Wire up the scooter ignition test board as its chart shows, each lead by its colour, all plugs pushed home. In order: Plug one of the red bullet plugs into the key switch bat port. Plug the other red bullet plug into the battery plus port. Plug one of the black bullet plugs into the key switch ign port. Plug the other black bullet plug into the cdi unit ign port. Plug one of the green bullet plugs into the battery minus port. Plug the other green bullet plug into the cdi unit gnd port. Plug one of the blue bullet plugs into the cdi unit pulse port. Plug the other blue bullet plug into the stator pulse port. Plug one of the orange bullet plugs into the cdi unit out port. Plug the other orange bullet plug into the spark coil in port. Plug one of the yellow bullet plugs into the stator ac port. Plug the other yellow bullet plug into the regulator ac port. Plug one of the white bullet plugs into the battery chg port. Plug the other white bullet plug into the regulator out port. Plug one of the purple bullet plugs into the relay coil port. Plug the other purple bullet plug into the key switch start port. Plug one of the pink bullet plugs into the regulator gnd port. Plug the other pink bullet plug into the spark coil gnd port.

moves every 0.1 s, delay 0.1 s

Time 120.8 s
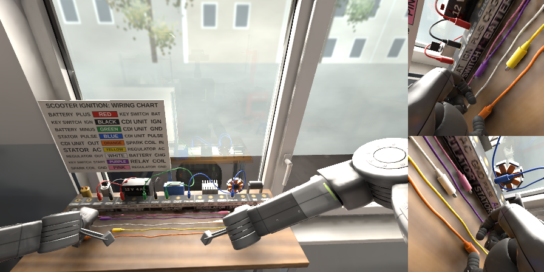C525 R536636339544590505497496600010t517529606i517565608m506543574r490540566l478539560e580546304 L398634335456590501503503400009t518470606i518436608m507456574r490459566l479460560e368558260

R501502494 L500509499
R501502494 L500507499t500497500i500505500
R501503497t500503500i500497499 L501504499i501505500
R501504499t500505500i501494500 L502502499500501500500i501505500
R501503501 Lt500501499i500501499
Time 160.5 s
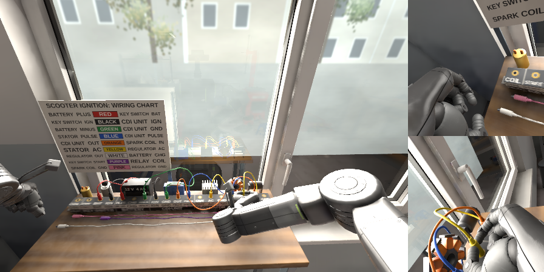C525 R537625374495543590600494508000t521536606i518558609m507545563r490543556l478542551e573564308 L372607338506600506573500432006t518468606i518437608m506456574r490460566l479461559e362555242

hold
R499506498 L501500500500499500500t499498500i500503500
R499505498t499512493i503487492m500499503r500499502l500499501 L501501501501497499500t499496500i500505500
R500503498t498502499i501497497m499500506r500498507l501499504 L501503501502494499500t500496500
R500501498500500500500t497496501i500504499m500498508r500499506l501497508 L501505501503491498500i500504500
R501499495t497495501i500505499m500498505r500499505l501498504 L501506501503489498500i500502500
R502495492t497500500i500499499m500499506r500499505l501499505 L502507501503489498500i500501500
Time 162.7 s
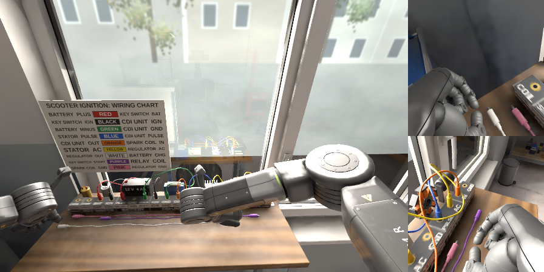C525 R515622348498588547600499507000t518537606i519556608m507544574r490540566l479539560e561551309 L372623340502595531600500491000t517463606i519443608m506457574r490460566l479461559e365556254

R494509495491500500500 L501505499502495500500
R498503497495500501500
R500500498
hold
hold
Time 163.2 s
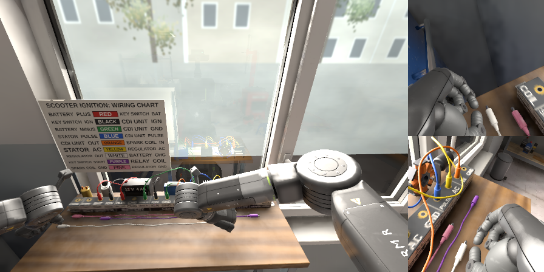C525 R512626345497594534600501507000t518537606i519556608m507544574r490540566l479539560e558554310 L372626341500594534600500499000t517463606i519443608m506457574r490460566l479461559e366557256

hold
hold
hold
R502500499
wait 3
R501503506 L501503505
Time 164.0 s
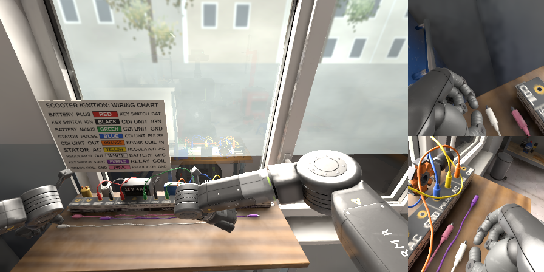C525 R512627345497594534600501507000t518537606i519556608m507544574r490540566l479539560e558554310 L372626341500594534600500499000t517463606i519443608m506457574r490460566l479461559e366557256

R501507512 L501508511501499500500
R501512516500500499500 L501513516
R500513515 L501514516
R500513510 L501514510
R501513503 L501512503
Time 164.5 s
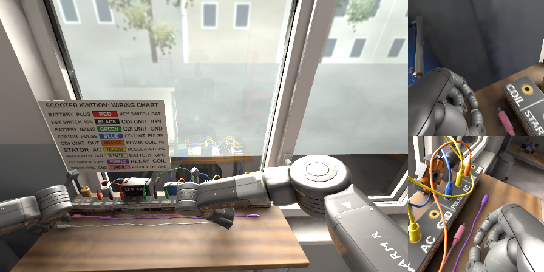C525 R512632351498594534600500507000t518537606i519556608m507544574r490540566l479539560e555557310 L372632347500594534600500500000t517463606i519443608m506457574r490460566l479461559e369558262

R501512499 L501511499
R501510498 L501509498
R501506495 L501506495
R501501491 L501501491
R502498484 L501499483
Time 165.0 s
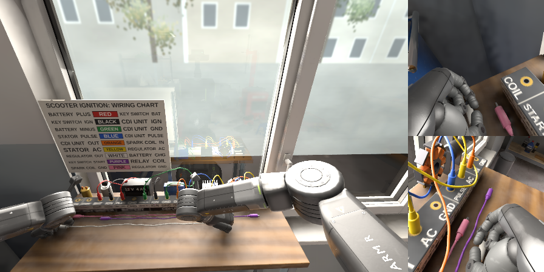C525 R512637351498594534600500507000t518538606i519556608m507544574r490540566l479539560e554561310 L372637347500594535600500500000t518462606i519443608m506457574r490460566l479461559e370560264

R502496479t499497500i499503500 L501497478t499504501i499497500
R501493481500499500500t500491500i499508500 L501492480499501500500t499510501i499492500
R501488486499498500500 L501487486499502500500
R501486493497494500500i499505500 L502486494497506500500t500505500
R501487498495490499500t500499500 L502487498495510501500
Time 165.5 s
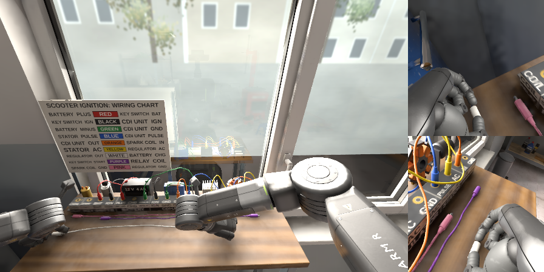C525 R512633343497595532599500511010t518529606i518564608m507544574r490540566l479539560e558558310 L372633339501594533600500497010t517471607i518436608m506457574r490460566l479461559e366560256

R501491500493486498500 L502489500493514501500
R501494500491484498500 L501493499491516502500
R500495500491482497500 L501494499491518502500
R500495500491482497500 L501495499491518503500
R500495499492482496500 L501494500491518504500e499493498
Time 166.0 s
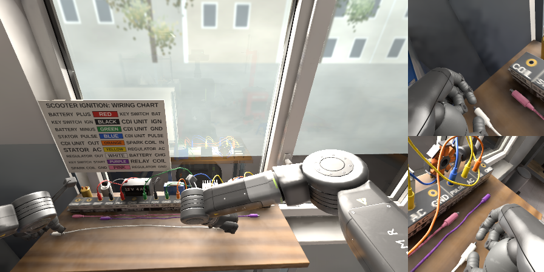C525 R512630343494598519594499535010t518530606i518565608m507544574r490540566l479539560e561554309 L373630338505598519596501472010t518471606i518435608m506457574r490460566l479461559e365558253

R501494499492482495500 L502494500491518504500
R500495499492482495500 L502494500492518504500
R500495500492482495500 L501495499492518505500
R500496499492482494500 L501495499493518506500
R500496499493482493500 L502495499493518506500
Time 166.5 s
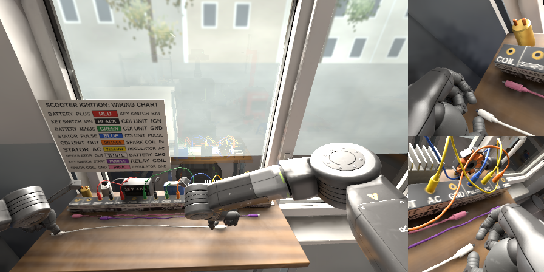C525 R512628342499600503578499562010t518530606i518565608m507544574r490540566l479539560e563550309 L373628338501600503582501443010t518471606i518435608m506457574r490460566l479461559e365556251

R500496500494482493500 L502496500493518507500
R500497500495482493500 L502497500494518507500
R500499500495482492500 L502498500494519508500
R500500500495482492500 L502499500495518508500
R500499500495482492500 L502499500495518508500e500504498
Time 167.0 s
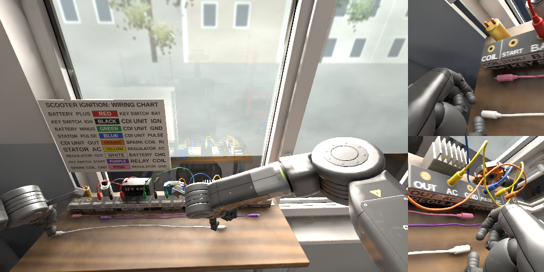C525 R512627342515599494552497585010t518530606i518565608m507544574r490540566l479539560e562546308 L373627338486599493558503418010t518471606i518435608m506457574r490460566l479461559e364556251

R500499500496482492500 L502499500496518508500
R499500500497482491500e498504501 L502499499496518509500
R499500499498482491500 L502499499497518509500
R500500499498483491500 L503499500497518509500
R500499500498483491500e497499500 L503499500498518509500
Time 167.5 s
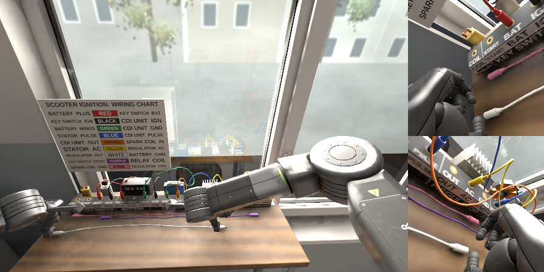C525 R512627342530595495526497597010t518530606i518565608m507544574r490540566l479539560e562546308 L373627338471595493532503405010t518471606i518435608m506457574r490460566l479461559e364557249

R500500500499483491500e500506501 L502499500499517509500
R500500499500484492500e504508501 L502500500499516508500
R500500499500488494500 L502500500500512507500
R500499499500492496500 L502499499500508505500
R501500500500496498500 L501499499500504502500
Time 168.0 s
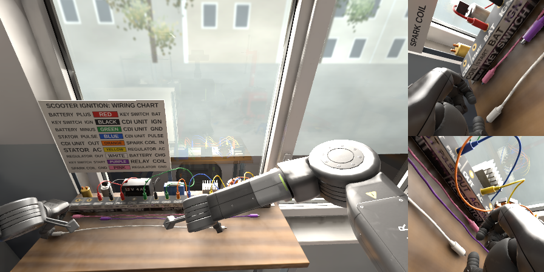C525 R512628343543590503500497600010t518530606i518565608m507544574r490540566l479539560e562548309 L373628339457590501506504400010t518471606i518435608m506457574r490460566l479461559e363557247

R501499500
hold
R501499499500500500500 L501498499
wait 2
R501502499 L501502499500499500500
R500507499 L501506499500497501500
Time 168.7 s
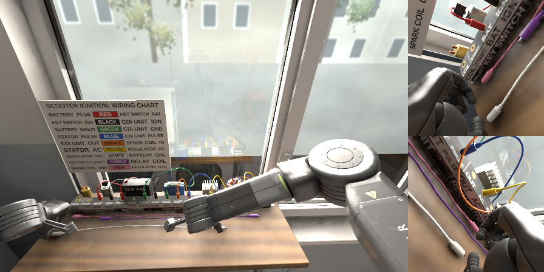C525 R512628344544590504497497600010t518530606i518565608m507544574r490540566l479539560e562548309 L373628339456590501504504400010t518471606i518435608m506457574r490460566l479461559e363558247

R500513499 L502511499500496501500e502508506
R500515499501501500500e498520503 L502515499500495500500
R500515499e500524503 L501516498
R501514499t500503500i500497500e501522502 L501513499t500497500i500503500
R501511499t500505500i501495500 L501510499t500495500i500505500
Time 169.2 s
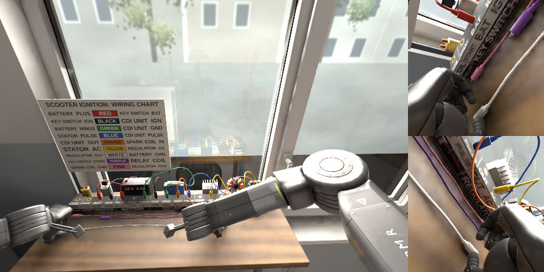C525 R512635343544590504498496600009t518530606i518564608m507544574r490540566l479539560e562556309 L373635338456590499510503401009t518471606i518436608m506457574r490460566l479461559e364560249

R501509499 L501508498i500505500
R501506499i501495500 L501505498500499500500t500497500i501506500
R501503499i500495500 L500502499i501506500
Rt500501500i500495500 Lt500499500
Rt500499499i500499499 Lt500501499i500501499
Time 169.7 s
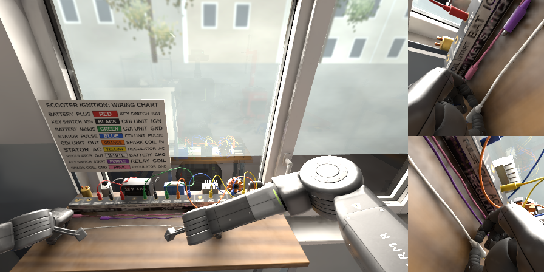C525 R512638344544590505498496600002t517534606i518558608m507544574r490540566l479539560e561558310 L373637339456590499511504401002t517466607i519443608m506457574r490460566l479461559e364561251

Rt501502498i501497498m500500498r500500498l500500498 Lt500498498i500503498m500500498r500500498l500500499
Rt501505497i501495497m500500497r500500497 Lt501495497i501506497m500500497r500500497l501500497
Rm500500497l501500497 L501501498t501494497i501506497m500500497
Rt501506498i501493498m500500497r500500497 Lt501493497i501507497m500500497r500500497l501499497
Rm500500497r500500497l501501498 Lm500500497r500500497
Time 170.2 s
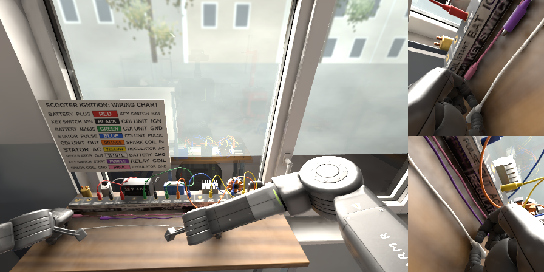C525 R512638344544590505498496600001t518535605i519558607m507544571r490540563l479539557e561558310 L373638339456590499511504401001t518466605i519443607m506457571r490460563l479461556e364561251

Rm500500497r500500497l500500498 Lm500500497l500500498
Rt501507497i501492497m500500497r500500497l500500498 Lm500500497r500500497l500500498
hold
Rm500500497r500501497l500501498 Lm500500497r500499497l500499498
R501500498 L501498498
R500497498m500500497l500501498 L502494498m500500497l500499498
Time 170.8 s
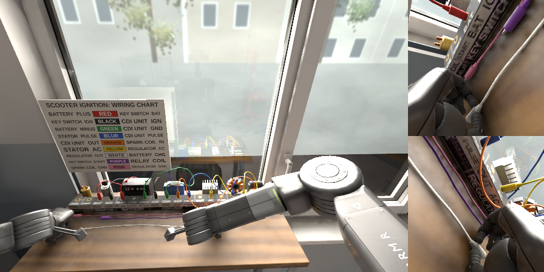C525 R512638344544590505498496600001t518535606i518557608m507544565r490541558l479541553e561558310 L373638339456590499511504401001t518465606i518443607m506457565r490459558l479460553e364561251

R499491498 L503486498m500499498r499499498
R498483498i501494496m500501498r499501499l500501498 L505476499t501496498i501505498l500499499
R498477499t500504499i501496498 L509468500500498500500t500498499i500503499m500499499r499499499
R499474499500501501500t500503499i501497498m500501500r500502499l500501500 L513465501500495499500m500499500r500499500
R500475499499503501500m500500501r500501500l500500501 L520465502500491497500m500500501r500499501l501500501
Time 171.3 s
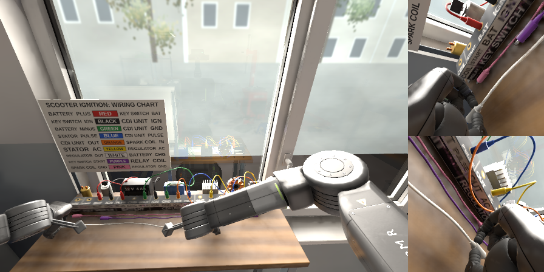C525 R511630343544590504499496600002t518534606i519557608m507545563r490542556l478542551e562553309 L376626338457590497514503401001t518466606i518443608m506455563r490458556l478458551e364559249

R502475501499506502500m500500502r500501501 L526465504500487495500m500500502r500500501e507486519
R506476501499509503500r500500501 L530465505500483494500i501504498e510482527
R509476502500512504500 L532464506500481494500
R510477502500514504500 L532467506501481493500t500497499i501505498
R510476502500514504500 L530471507502482492500t500498499i500504498m500500499
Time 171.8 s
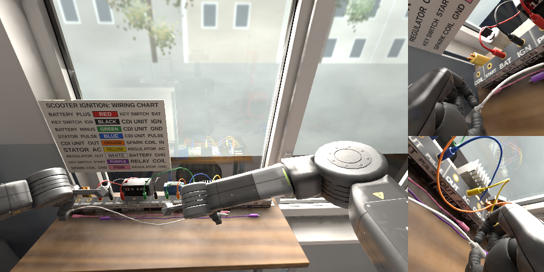C525 R512620344540592498513497599002t517534606i519557608m507545565r490542557l478542552e564549308 L389612340467594488537502407001t518466606i519443608m506455565r490458557l479458552e368553258

R510476502500514504500 L526476510504484491500
R510477501500514504500 L522483514506485489500
R510477502500514505500 L520488516508486488500m500500501
R510479503501514505500 L518491517509487488500
R509482506502513506500e504487496 L518491518510487488500
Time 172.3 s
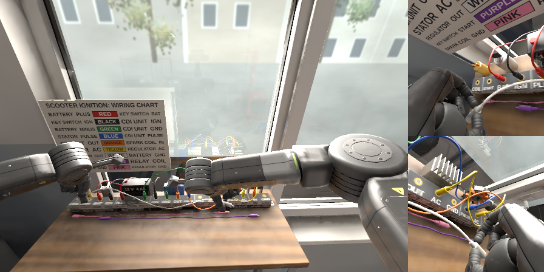C525 R516609345530595489536499593002t517534606i519557608m507545565r490542557l478542552e567544307 L401603347488599491561501421001t518466606i518443608m506455564r490458557l479458552e373549268

R508486508503512507500e504487496 L518492518510487489500
R506489510504510509500e507490496 L518493517511487489500
R505492511505510510500e509499498 L518492517512488490500
R505495512506510510500e508503499 L518492517512488490500
R505495513507510509500 L519491518513487491500
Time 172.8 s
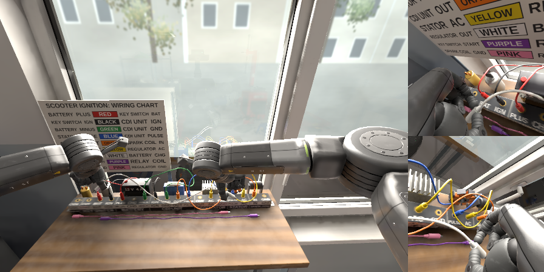C525 R519603351513599491556500583002t517534606i519557608m507545565r490542557l478542552e572540305 L411599358509599511579500438001t518466606i518443608m506455565r490458557l479458552e378549274

R505495513507509509500 L518494516513487491500e509502510
R505492513507509509500 L516494514514487492500
R506493512507509509500 L514500509515488492500
R505495512508509509500 L513505505516489493500
R505494512509510509500 L511509501516489493500
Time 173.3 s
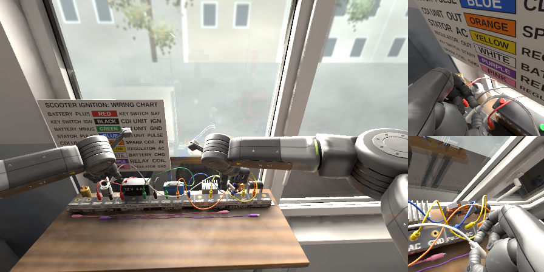C525 R520600358497600503568500573002t517534606i519557608m507545565r490542557l478542552e575541304 L419598365517591538590501457001t518466606i518443608m506455565r490458557l479458552e380551278

R504494512509510508500 L509511498516489493500
R504494512509510508500 L509513497516490494500
R504494512509509508500 L509513497517490495500
R504494512509509507500 L509512497517490496500
R503495512509509507500 L509512497517490496500
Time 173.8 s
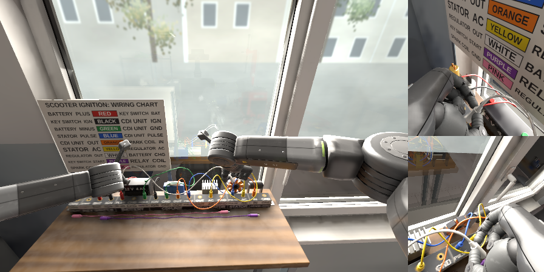C525 R521598364486597518578500562002t517534606i519557608m507545565r490542557l478542552e578542304 L423604366517577562596501472001t518466606i518443608m506455565r490458557l479458552e380556279

R499498510509509507500 L509513497517489497500
R493503506510509507500 L509513497517489498500
R485508502511509506500 L509513497517490498500e515515514
R479512499511508506500 L508513498517491499500e518509516
R474514497511508506500 L506513500514492499500e520503517
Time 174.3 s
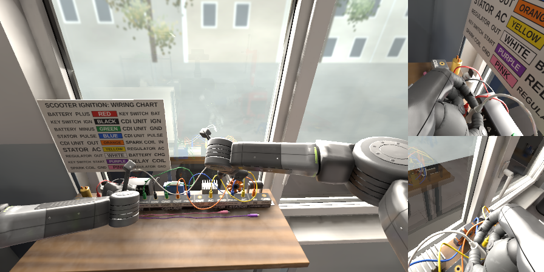C525 R517600369480591536587500549002t517534606i519557608m507545565r490542557l478542552e576545305 L426610366507555583599502490001t518466606i518443608m506455565r490458557l479458552e385565284

R473515496512508506500 L505513503510494500500e519499516
R474515496512507505500 L503513506506496500500e517496514
R475514496511507505500 L501513508e514498511
R479512497509506504500 L501511507e509501507
R485508498507504503500 L501508505
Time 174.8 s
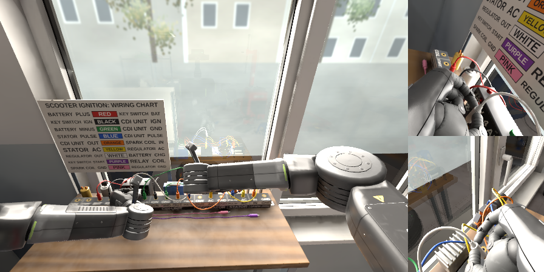C525 R503607368478579557593500536002t517534606i519557608m507545565r490542557l478542552e562553309 L428617369500543590600503498001t518466606i518443608m506455565r490458557l479458552e394565291

R492504498505502502500 L500505502
R497501498
hold
hold
hold
L501500500
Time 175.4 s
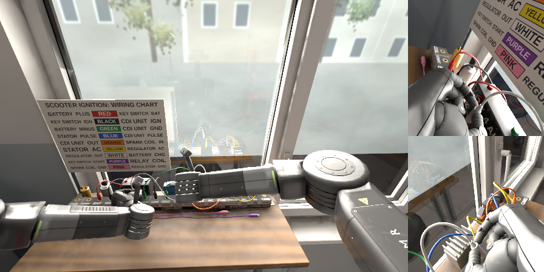C525 R500609368478576561594500535002t517534606i519557608m507545565r490542557l478542552e559554309 L427619370501544590600503498001t518466606i518443608m506455565r490458557l479458552e394566291

L501501500
L501502500500500499500
L501503500
L500503499
L501504499
